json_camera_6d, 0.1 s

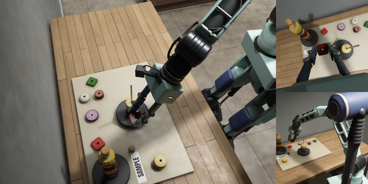R -3 71 736, -48 62 62, -30 -78 55, 40. Base. Camera 844, 0 -58 -82
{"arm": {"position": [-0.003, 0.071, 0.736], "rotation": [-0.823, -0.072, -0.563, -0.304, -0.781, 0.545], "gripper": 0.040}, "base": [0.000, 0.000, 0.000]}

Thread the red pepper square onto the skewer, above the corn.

{"arm": {"position": [-0.010, 0.018, 0.732], "rotation": [-0.828, -0.081, -0.555, -0.290, -0.785, 0.547], "gripper": 0.039}, "base": [0.000, 0.000, 0.000]}
